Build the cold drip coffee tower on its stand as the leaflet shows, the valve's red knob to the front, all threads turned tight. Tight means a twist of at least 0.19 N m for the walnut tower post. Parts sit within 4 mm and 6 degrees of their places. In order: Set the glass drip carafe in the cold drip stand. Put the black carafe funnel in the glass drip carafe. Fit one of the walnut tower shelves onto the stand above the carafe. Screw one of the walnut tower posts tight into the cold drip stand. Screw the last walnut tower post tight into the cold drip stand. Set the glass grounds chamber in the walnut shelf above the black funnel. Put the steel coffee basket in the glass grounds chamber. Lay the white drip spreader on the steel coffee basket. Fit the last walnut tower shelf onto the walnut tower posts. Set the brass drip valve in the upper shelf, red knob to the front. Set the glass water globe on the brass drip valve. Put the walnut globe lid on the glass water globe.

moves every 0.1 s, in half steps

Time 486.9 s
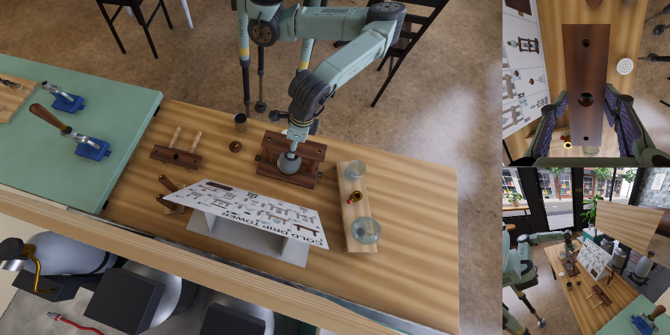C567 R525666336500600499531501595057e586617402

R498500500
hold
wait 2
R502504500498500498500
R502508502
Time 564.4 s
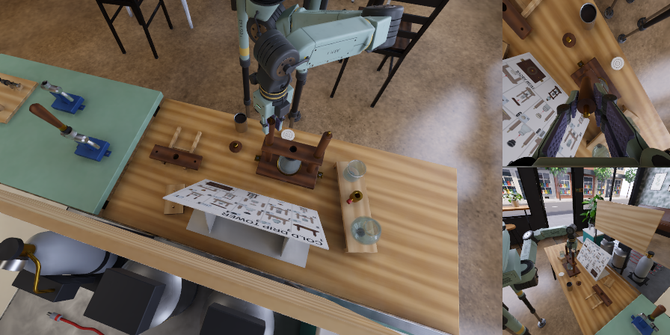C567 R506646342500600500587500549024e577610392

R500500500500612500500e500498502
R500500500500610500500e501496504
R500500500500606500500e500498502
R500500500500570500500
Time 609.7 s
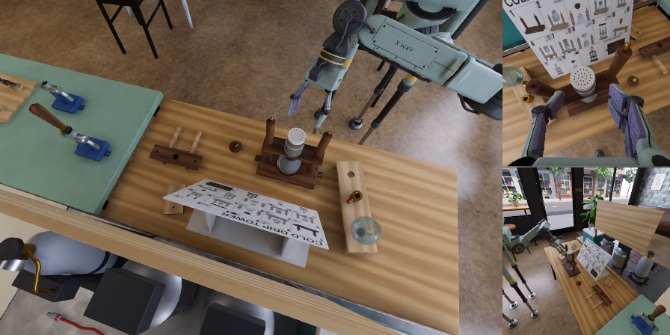C567 R532644349470583454424508565075e629607334

R552534530506526477500
R556534519506528477500
R557534513506528477500
R559534512506530477500
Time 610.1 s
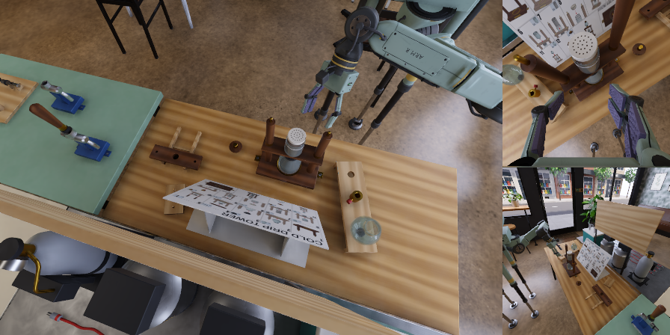C567 R544651353475589462441517579075e637611334

R559534512507528481500e544542497
R561536512509528480500e549534502
R555532511507524483500e555506513
R546526508506518487500e550488520
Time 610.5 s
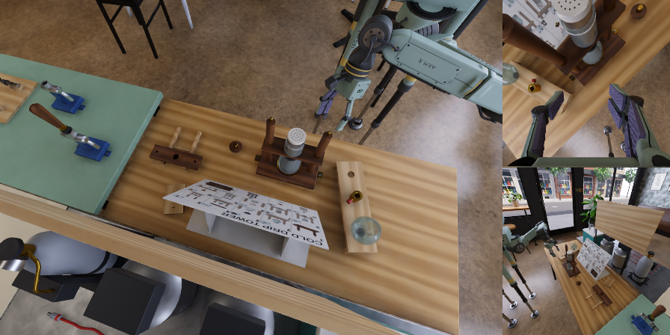C567 R556658355481594471459519589075e647617335

R532518507503512491500e533496513
hold
R502502500
hold
hold
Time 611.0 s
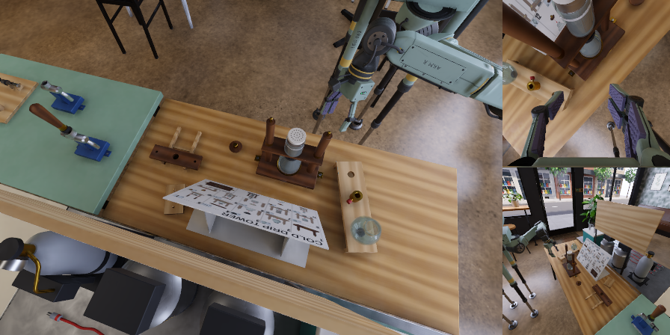C567 R559660356482594472463519591075e651616336

B500499500
B500497500
B500494500
B500491500
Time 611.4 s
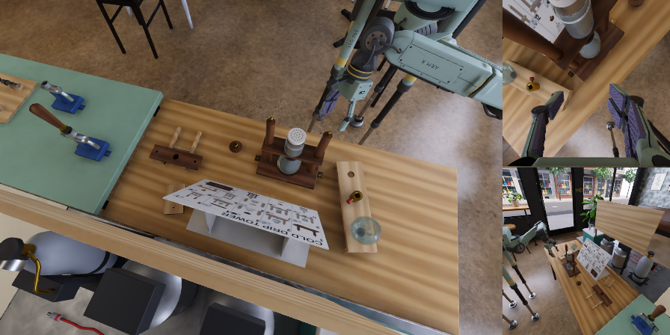C567 R557660356482594472463519591075e650616337

B501489500
B501486500
B501482500
B500479500
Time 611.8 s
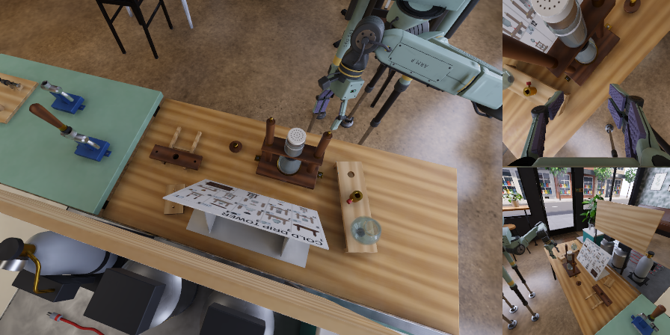C567 R551660358482594472463519591075e645616338

B500477500
B501474501
B501472501
B501469500
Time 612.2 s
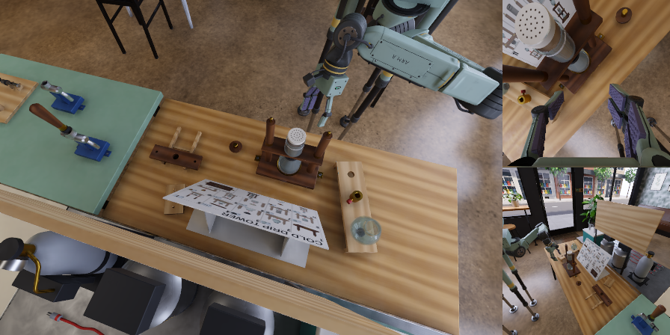C567 R541660361482594472463519591075e635616341

B501467500
B501464500
B501462501
B502461500
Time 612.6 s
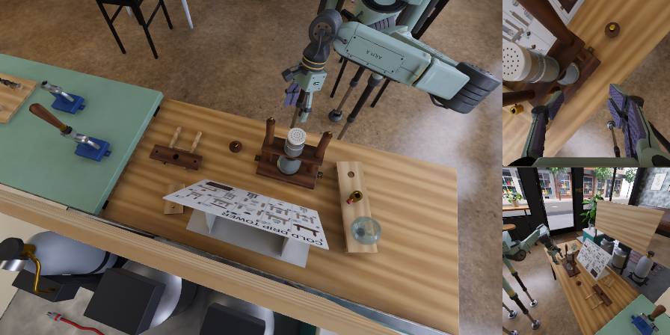C567 R526660365482594472463519591075e621616346

B502460500
B502458500
B501456501
B501455501
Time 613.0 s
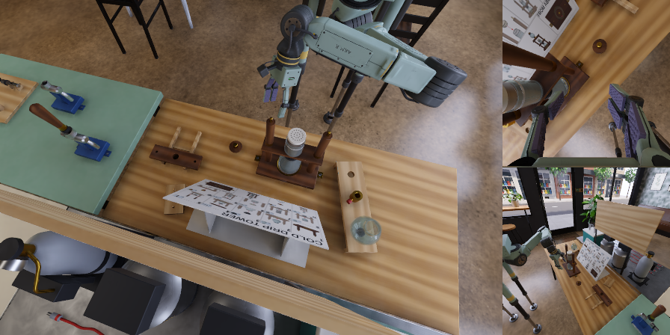C567 R510660370482594472462519591075e604616350

B501454500
B502453500
B502453500
B502453501
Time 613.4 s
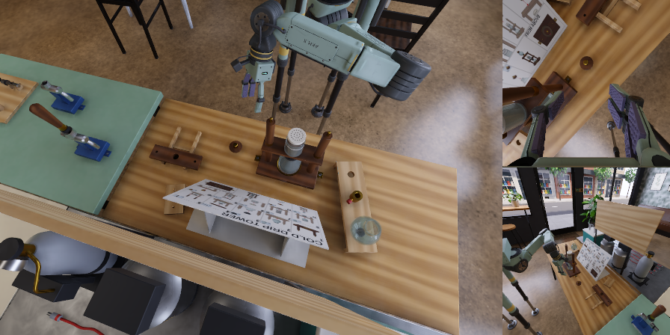C567 R493660375482594472462519591075e586616356

B501452501
B501451500
B501451500
B502453500
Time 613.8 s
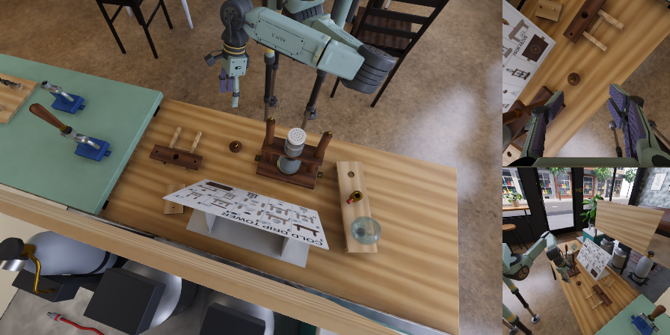C567 R472660382482594472462519591075e567616362

R502500500 B502453501
B502454501
B501455500
B501456500
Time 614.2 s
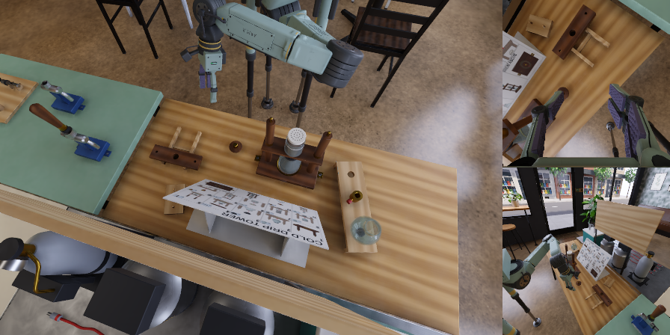C567 R454660387482594472462519591075e549616367

B501457500
B502459501
B502460500
B501462500
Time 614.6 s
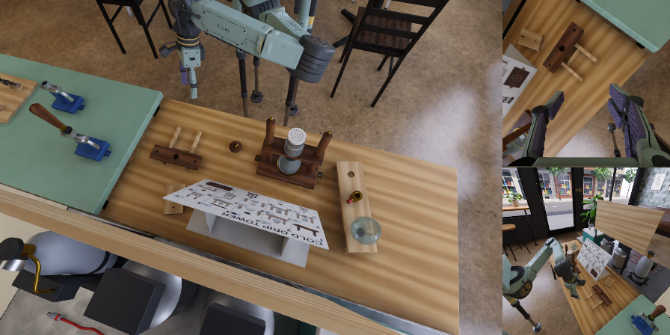C567 R438660391482594472462519590075e533616372

B501464500
B501466501
B501468501
B501471500
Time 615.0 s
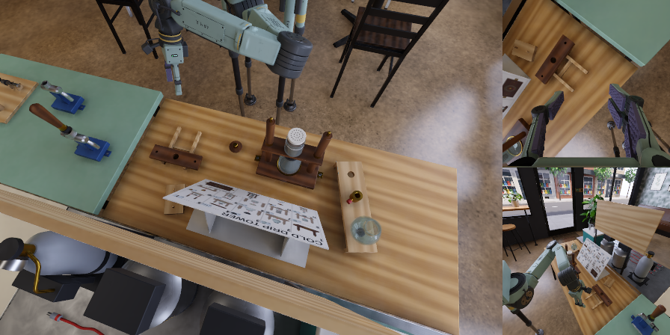C567 R425660395482594472462519590075e519616376

B501474500
B501476500
B501479500
B501482500
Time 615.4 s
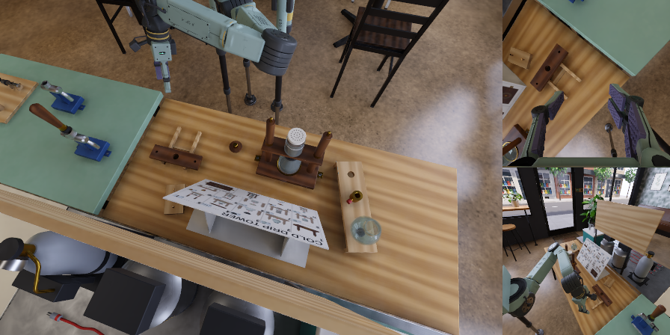C567 R416660398482594472462520590075e509616379

B500485500
B500488500
B500491500
B500494500
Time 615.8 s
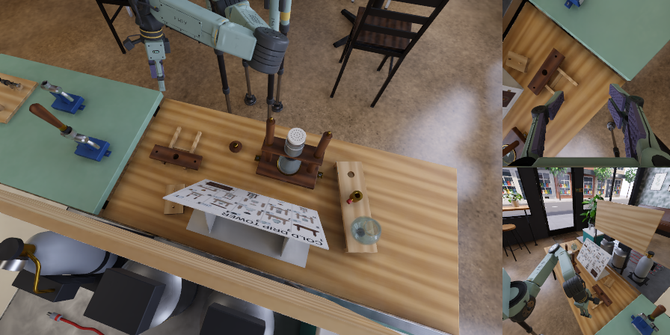C567 R412660399482594472462520590075e504616381

B500496500
hold
hold
hold
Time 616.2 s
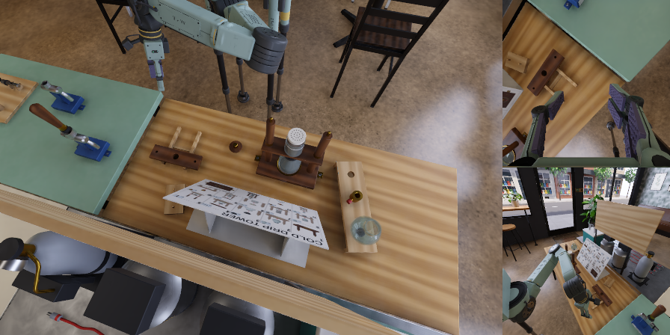C567 R411660400482594472462519590075e503616381

R513514478501506496500
R525528453505514491500
R529538426506522489500
R524542411508528487500
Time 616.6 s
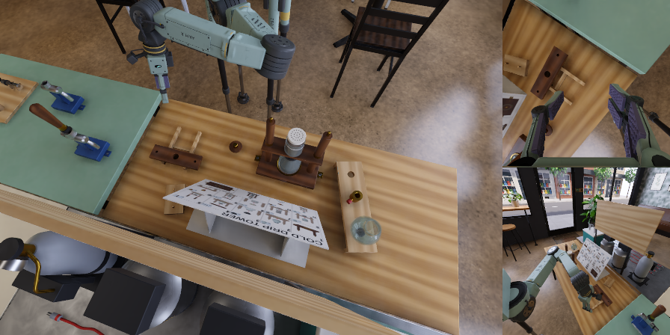C567 R415664391485596476471519594075e510623382

R517544402510530484500
R510544399512534484500
R504542398510534484500
R500542399510534486500
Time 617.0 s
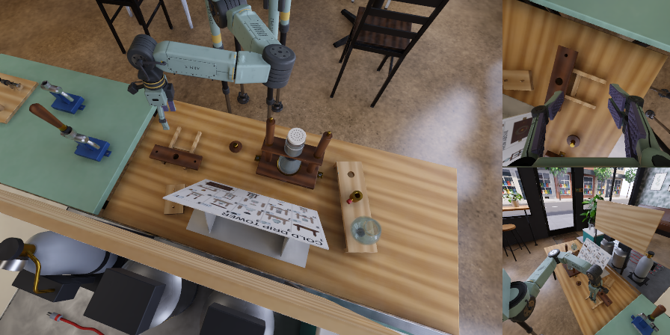C567 R417675368492599488499512599075e511631381

R498546401510534486500
R497552405510534488500
R494564414511532490500
R495568432509526492500
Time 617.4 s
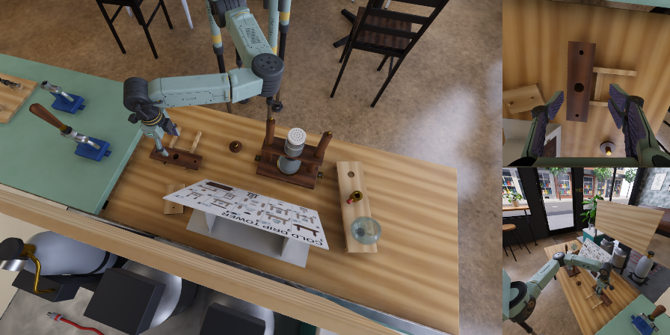C567 R417687349499600499522502597075e504636378

R496558462505516495500
R497542484500508498500e491524495
R497522496e498516500
R498510500e500510500
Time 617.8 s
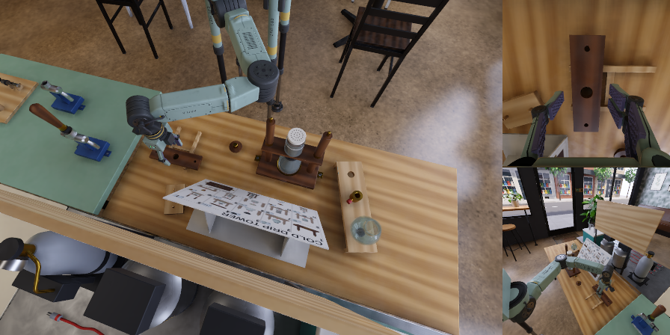C567 R417694346500600500528500596075e501641377

hold
R498502502500500500500
hold
hold
hold
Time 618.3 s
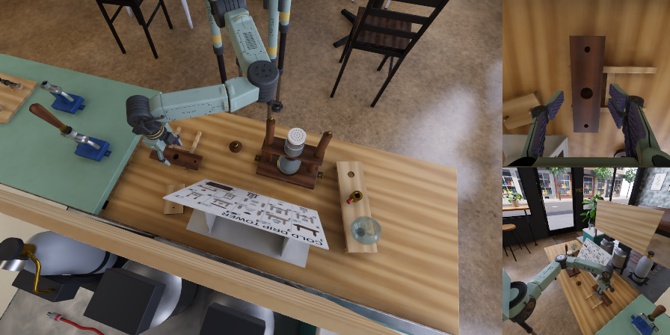C567 R416695346500600500528500596075e501641377

R504518499
R508536501500502500500
R508544501
R504534499
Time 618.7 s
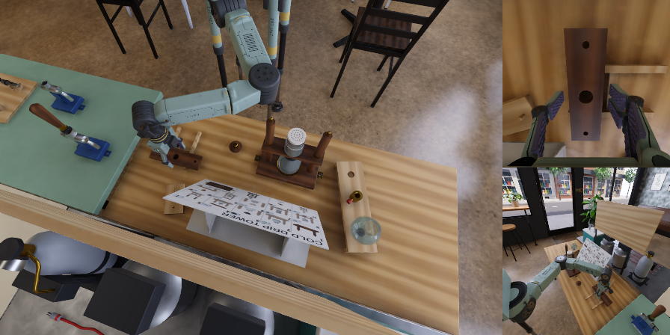C567 R417701346500600500529500596075e502644377

R502520500
hold
hold
R500500500500500500473
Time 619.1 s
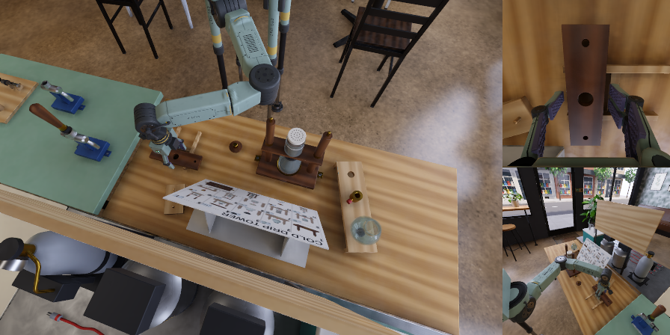C567 R418703346500600500529500596075e502645377

hold
hold
hold
hold
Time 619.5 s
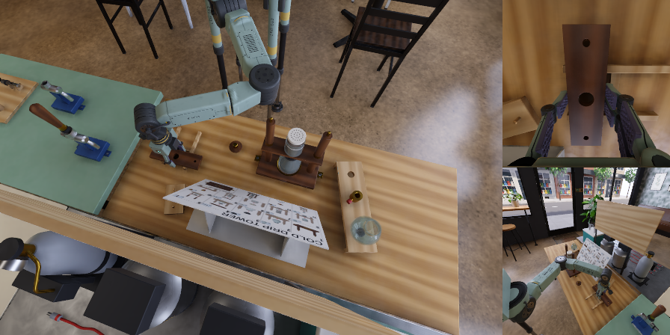C567 R418703346500600500529500596057e502645377

hold
hold
hold
R500478500
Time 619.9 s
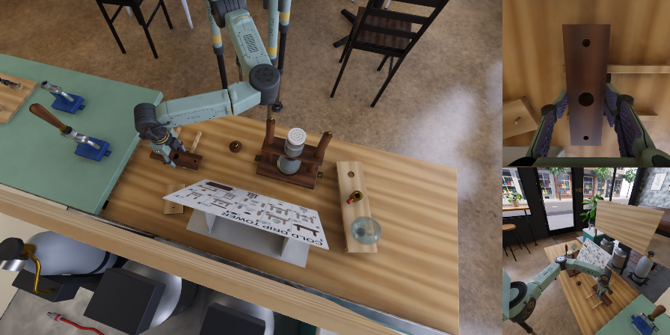C567 R418703346500600500529500596057e502645377

R498458500
R498442500
R500438500
R500420500
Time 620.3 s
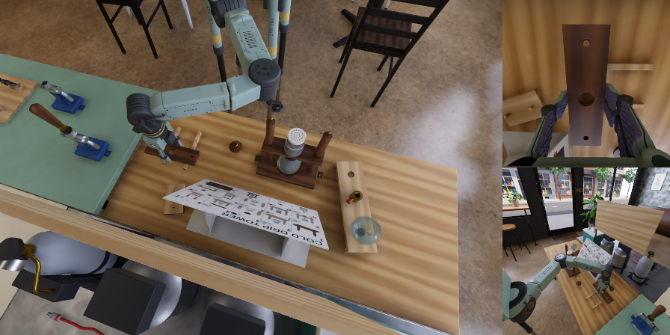C567 R418691346500600500529500596057e502640377

R500402500
R500390500e495422505
R500388500e493410509
R500388500e490400516
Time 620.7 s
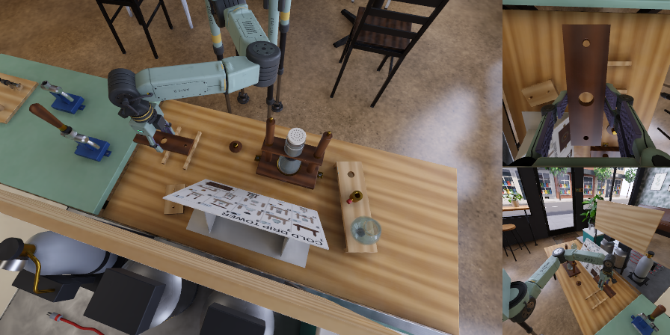C567 R418668346500600500529500596057e501625378

R500388500e489412518
R500392500
R498398500
R498420500
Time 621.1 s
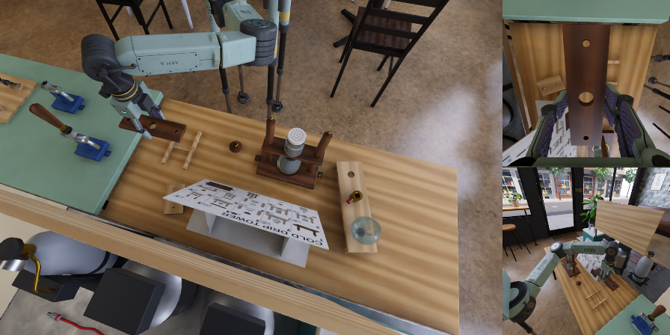C567 R418649346500600500529500596057e498610381

R500442500500500500500
R502472500
hold
hold
hold
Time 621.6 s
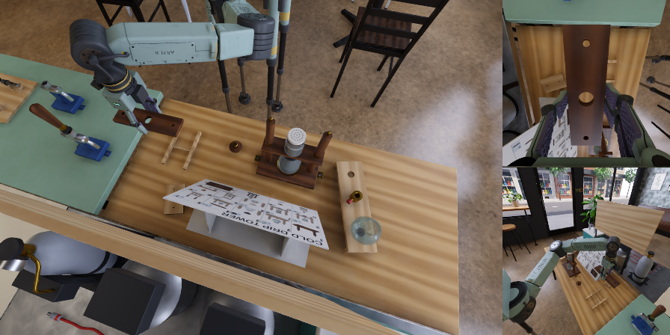C567 R418641346500600500529500596057e496606382

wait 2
B500502500
B500506500
B500511500
B499516500
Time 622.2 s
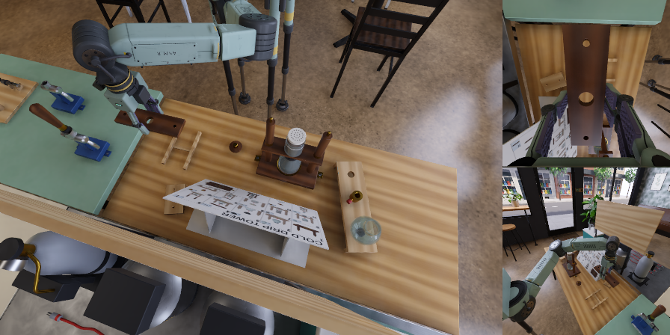C567 R420642346500600500529500596057e498606381

B499520500
B499524500
B499528500
B499532500
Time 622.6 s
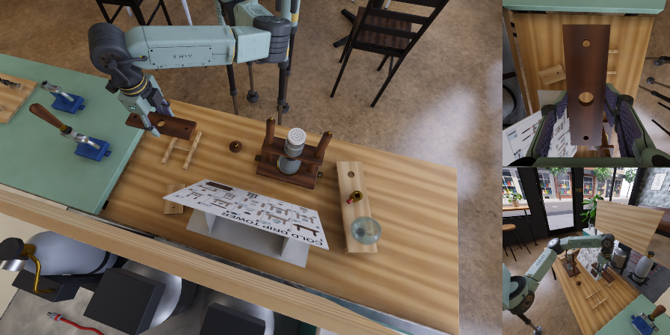C567 R429642343500600500529500596057e508606379

B499535500
B499538500
B499539501
B499542501
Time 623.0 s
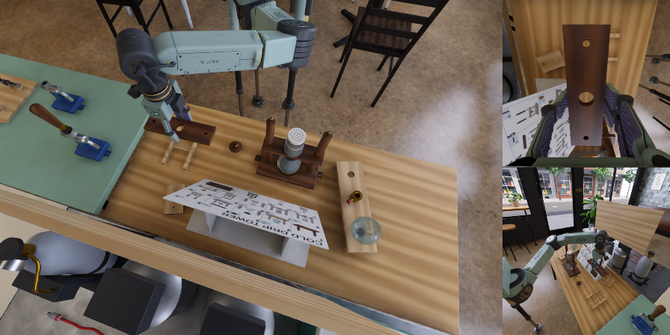C567 R444642338500600500529500596057e522606374

B499544500
B499546500
B499546500
B498545500
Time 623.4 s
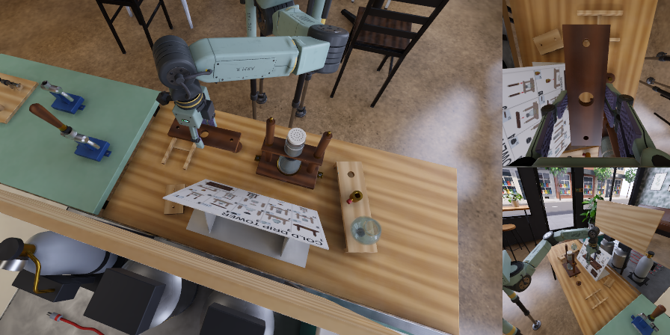C567 R462642333500600500528500596057e540606369

B498545500
B499545501
B499544501
B499542500
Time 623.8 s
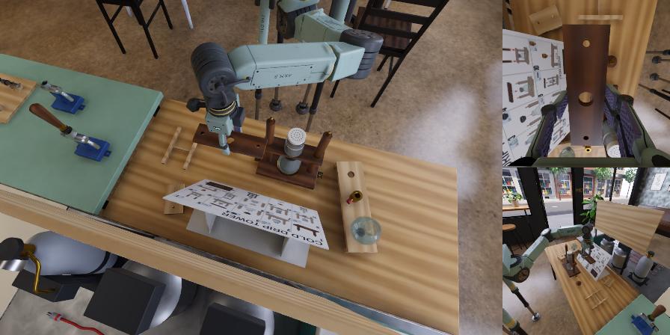C567 R478642328500600500528500596057e558606364

B499540500
B499538500
B499535500
B499532500
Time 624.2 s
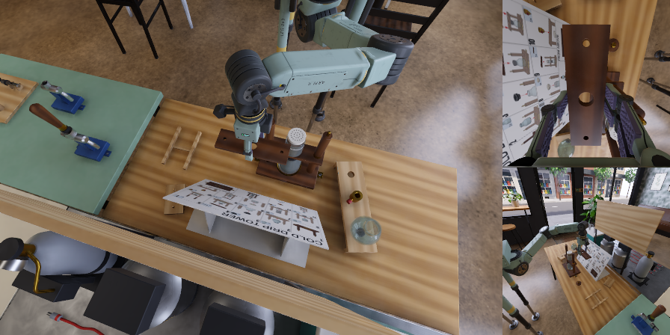C567 R495642323500600500528500596057e573606359

B499528500
B499524500
B499520500
B499516500
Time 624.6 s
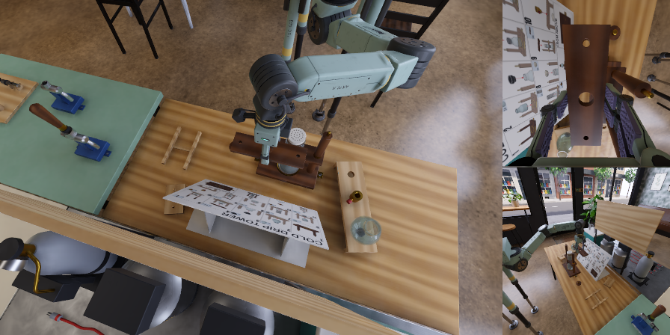C567 R505642320500600500528500596057e583606356

B500511500
B500506500
hold
hold
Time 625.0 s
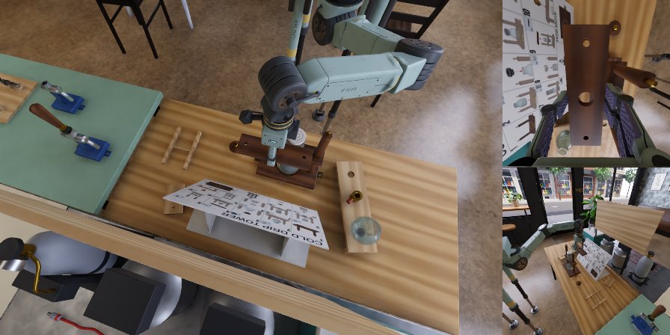C567 R508642319500600500528500596057e586606356

hold
hold
hold
R509474509
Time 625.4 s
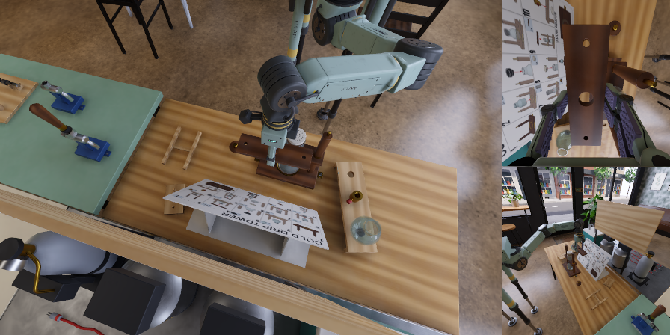C567 R508641319500600500528500596057e586606356

R519444519
R531418531500502500500
R541414540
R552434548
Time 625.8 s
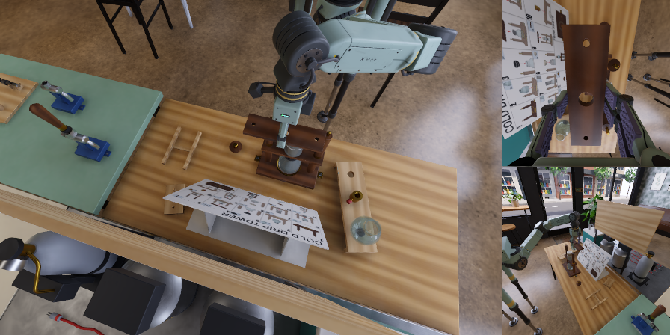C567 R515625326500600499529501596057e590600360

R557466554
R553510550502502500500
R543542540
R524550523
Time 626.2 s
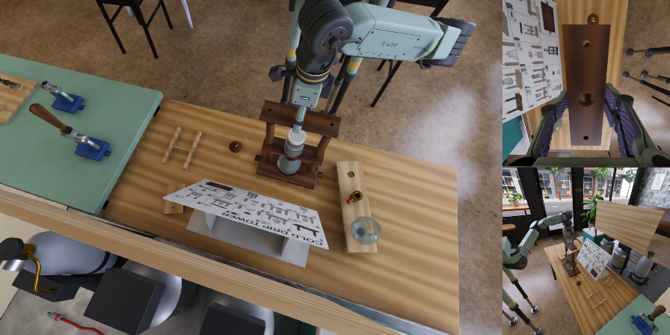C567 R525628336500600499530501595057e602601365

R509538507
R502522502
R500510500
hold
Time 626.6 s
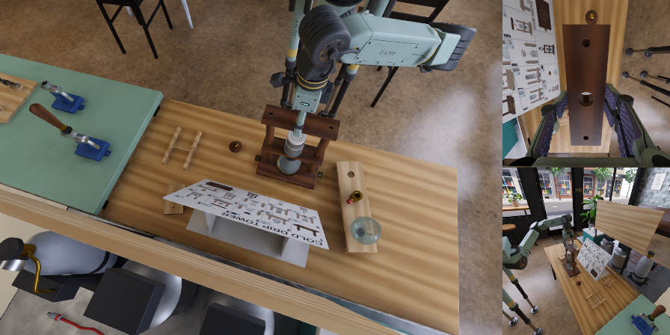C567 R525632336500600500530500595057e604603365

hold
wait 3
R502506500500500498500
R502510500
R502512500
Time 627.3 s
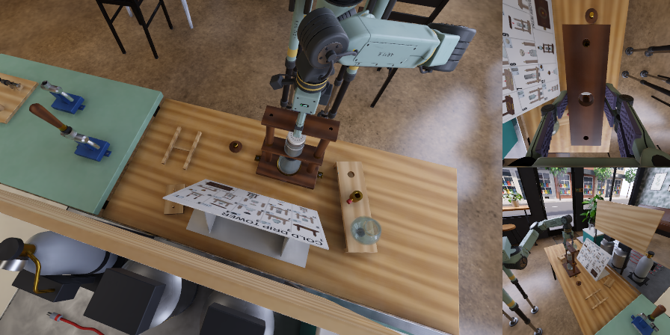C567 R525634336501600500530500595057e604604365

R502514500
R500516500
R500516500
R500516500
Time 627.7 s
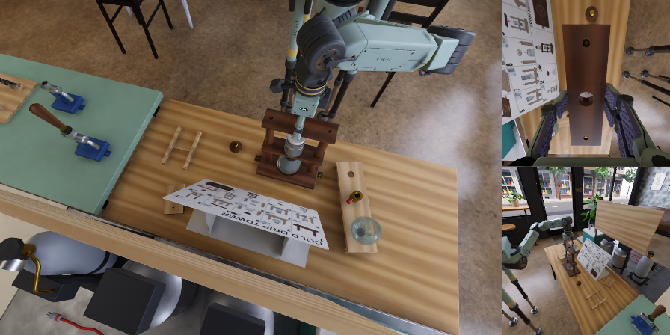C567 R525637336501600500530500595057e605605364

R500514500
R500508500
hold
R500502500
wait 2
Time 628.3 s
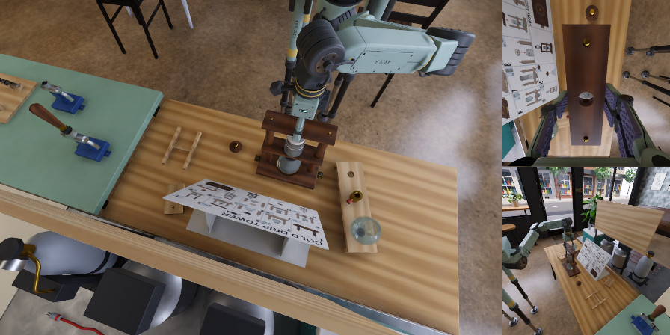C567 R525638336501600500530500595057e606606364

R500502500500500500517
hold
hold
hold
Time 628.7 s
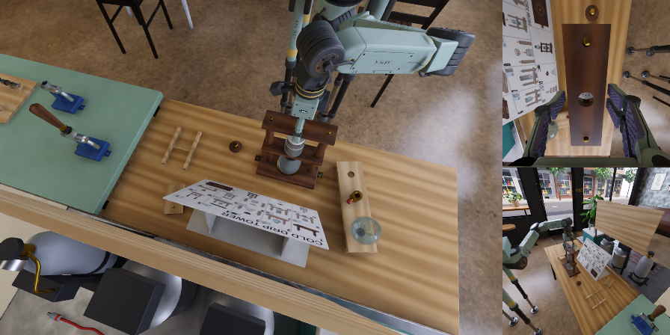C567 R525639336501600500530500595074e606606364

hold
hold
R500488500
R500470500
R511456494500496500500
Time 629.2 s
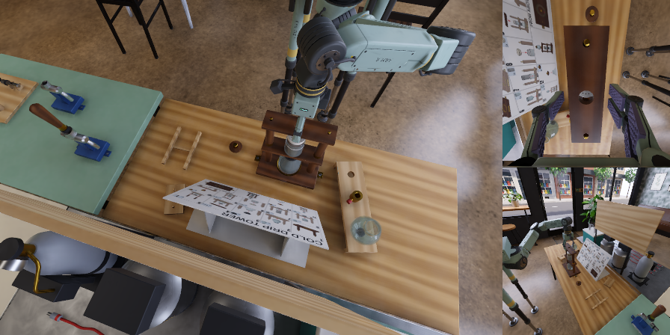C567 R525636336500600500530500595074e605605365

R530458485500490500497
R556466471500484500495
R579476459500478500500
R593486451500474500497
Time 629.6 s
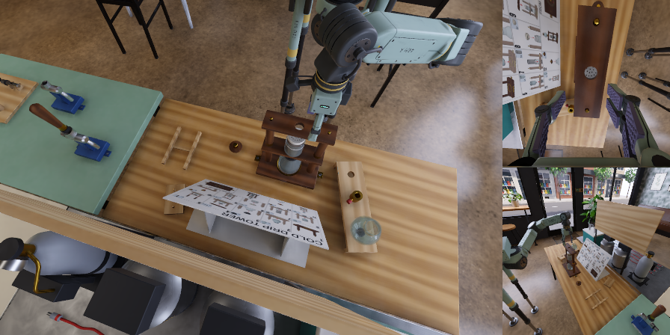C567 R533629332500600500522500597069e609603368

R599492448500472500500
R597504448500472498497
R593520447498470498500e538498532
R581544451498468498500e536494537
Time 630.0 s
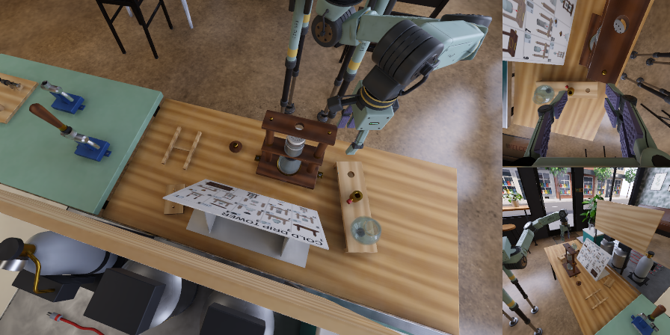C567 R555630320500600500500500600063e618604374

R568568455500468500500e532510525
R551586462500468500500
R541594465498468500500
R537596468498470498500
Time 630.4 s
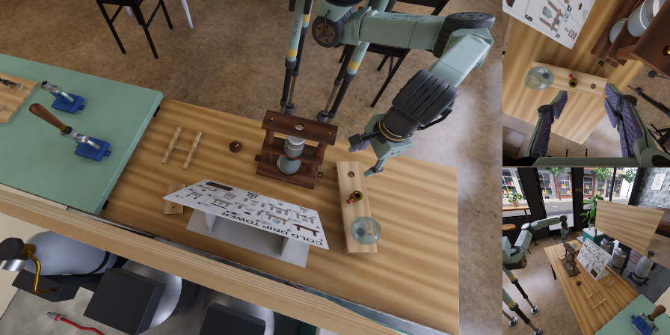C567 R567646311500600500477500597063e624608378

R535598468500470500500
R531600469500472500500
R531602469498472500500
R530596471498474500500
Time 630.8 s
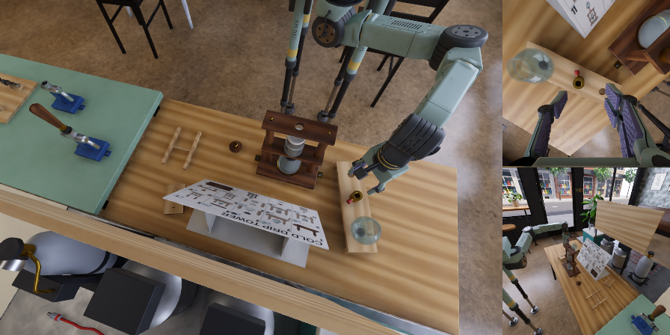C567 R574667305500600500457500590063e627618377

R526594474498476500500
R517580481498482500500
R507556493
R502532500
